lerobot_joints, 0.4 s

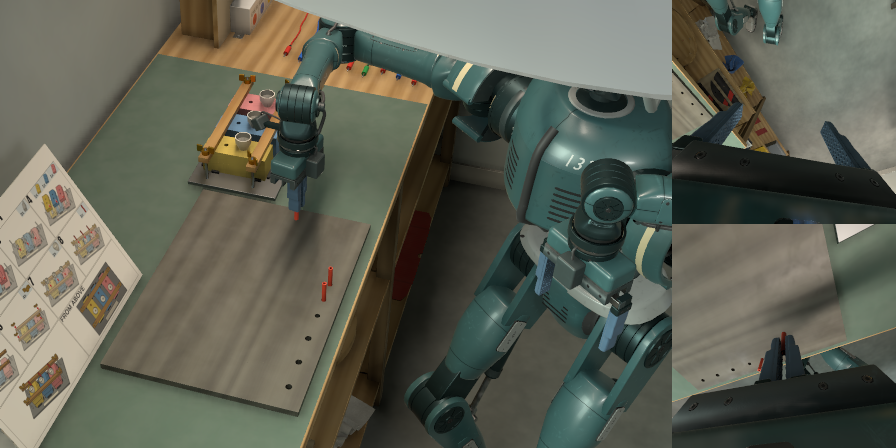R joints 70 74 -63 120 -91 98 105, 376 -325 137, 1 1 -100, -87 -49 -1, 6. L joints -10 129 39 116 -44 92 -136, 323 263 345, 0 0 -100, 0 100 0, 110. Torso joints 401. Base. Camera 1153 849 1336, -44 -60 -66, -82 57 4
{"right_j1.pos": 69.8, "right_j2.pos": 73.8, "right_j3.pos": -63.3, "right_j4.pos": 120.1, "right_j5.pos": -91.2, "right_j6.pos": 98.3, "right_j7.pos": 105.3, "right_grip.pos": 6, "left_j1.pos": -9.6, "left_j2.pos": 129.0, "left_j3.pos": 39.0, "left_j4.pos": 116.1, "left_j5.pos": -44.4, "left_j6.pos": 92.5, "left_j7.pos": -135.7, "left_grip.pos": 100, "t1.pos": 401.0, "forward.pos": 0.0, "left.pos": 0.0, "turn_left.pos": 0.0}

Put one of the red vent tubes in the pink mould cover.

{"right_j1.pos": 65.5, "right_j2.pos": 92.6, "right_j3.pos": -62.2, "right_j4.pos": 116.7, "right_j5.pos": -87.2, "right_j6.pos": 92.2, "right_j7.pos": 86.1, "right_grip.pos": 3, "left_j1.pos": -9.6, "left_j2.pos": 129.1, "left_j3.pos": 39.0, "left_j4.pos": 116.1, "left_j5.pos": -44.5, "left_j6.pos": 92.5, "left_j7.pos": -135.7, "left_grip.pos": 100, "t1.pos": 401.0, "forward.pos": -0.1, "left.pos": 0.0, "turn_left.pos": 0.0}
